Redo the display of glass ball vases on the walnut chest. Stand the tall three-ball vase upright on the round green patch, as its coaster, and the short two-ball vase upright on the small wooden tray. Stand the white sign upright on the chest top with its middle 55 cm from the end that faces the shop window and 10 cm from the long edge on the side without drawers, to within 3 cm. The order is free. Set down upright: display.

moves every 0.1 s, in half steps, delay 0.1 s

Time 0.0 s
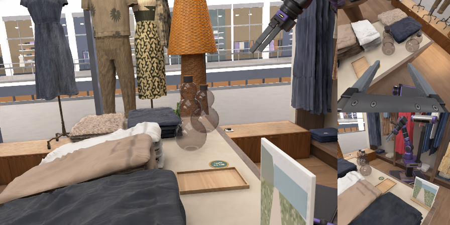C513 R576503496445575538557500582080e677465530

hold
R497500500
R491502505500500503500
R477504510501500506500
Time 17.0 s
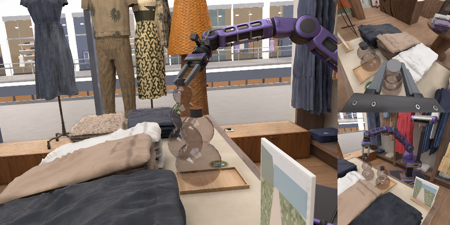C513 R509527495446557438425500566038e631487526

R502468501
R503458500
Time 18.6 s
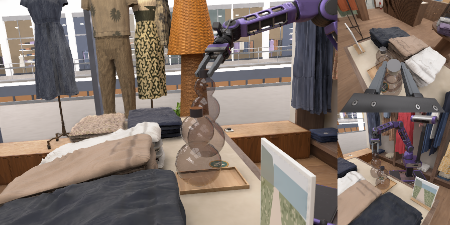C513 R530520480448557436422499563038e649472519

R537520476498496499500
R520522488
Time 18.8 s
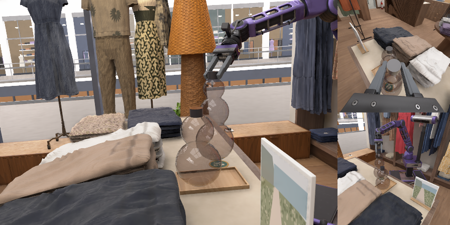C513 R536521476449557435422500562038e654469517

R506516499
hold
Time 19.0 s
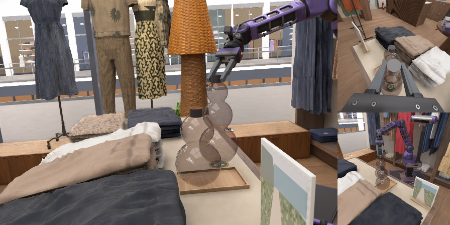C513 R537524475450557435421500561038e655468517

hold
hold
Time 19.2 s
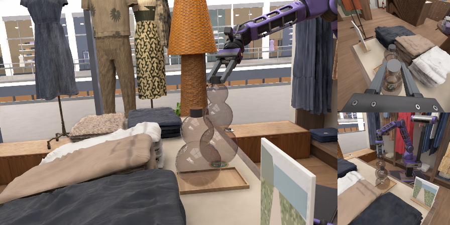C513 R537524475450557435421500561038e655468517

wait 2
R500502500
R501506498
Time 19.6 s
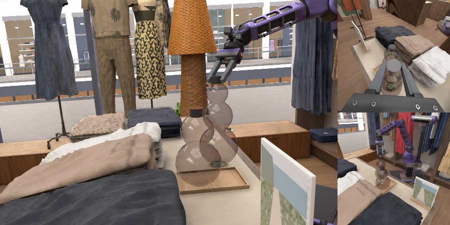C513 R537524475450557435421500561038e655468517

R501508498500500500500
R501506498
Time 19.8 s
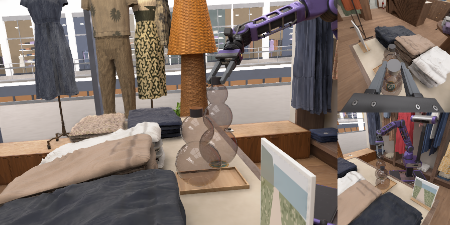C513 R537525475450557435421500561038e655468517

R500504500
R502502501
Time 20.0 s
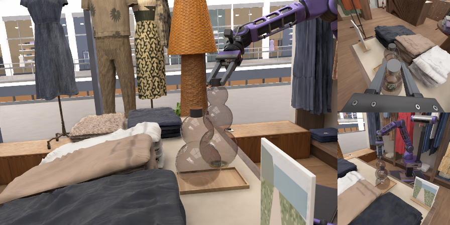C513 R537527475450557435421500561038e655468517

R502502501
R500498500
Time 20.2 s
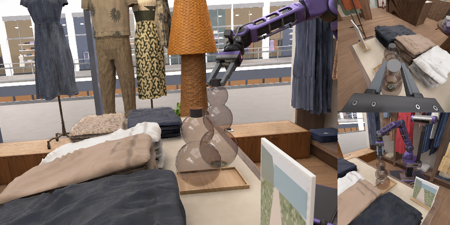C513 R537527475450557435421500561038e654468517

R500498500
hold
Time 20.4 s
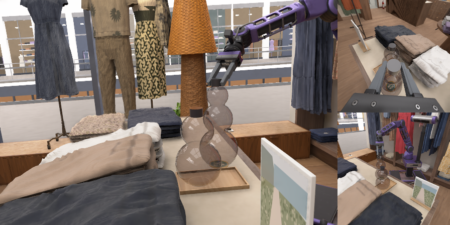C513 R537527475450557435421500561038e654468517

hold
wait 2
R500500500500500500524
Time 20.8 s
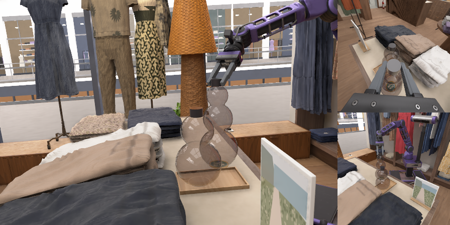C513 R537527475450557435421500561038e654469517

hold
hold
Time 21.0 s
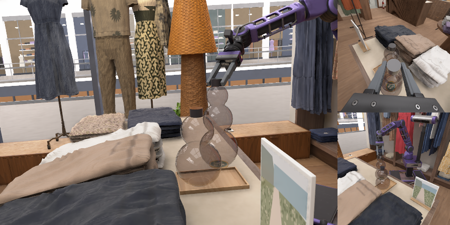C513 R537527475450557435421500561047e654469517

hold
hold
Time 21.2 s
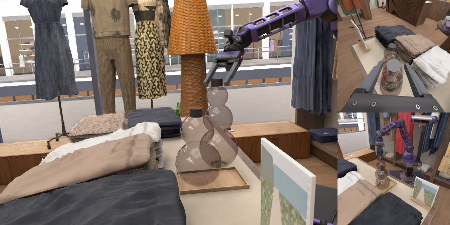C513 R537527475450557435421500561062e654468517

hold
R507486508500500500519
R513468516
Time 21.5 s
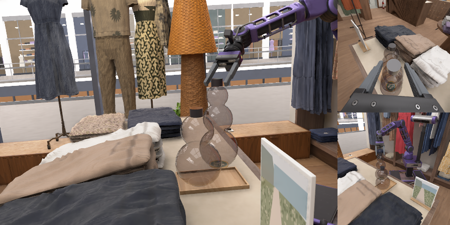C513 R537526475450557435421500561062e654469517

R521450519500498500500
R522446515500496500500
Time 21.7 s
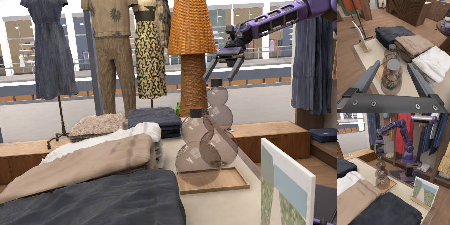C513 R539522477450557435421500561080e656468516

R517456495500494500500
R508474468500494500500
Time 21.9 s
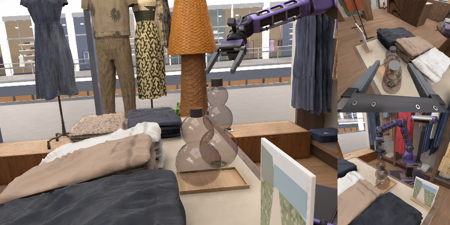C513 R541516478451557434420500560080e659466515

R502484437499492502500
R502488414497490500500
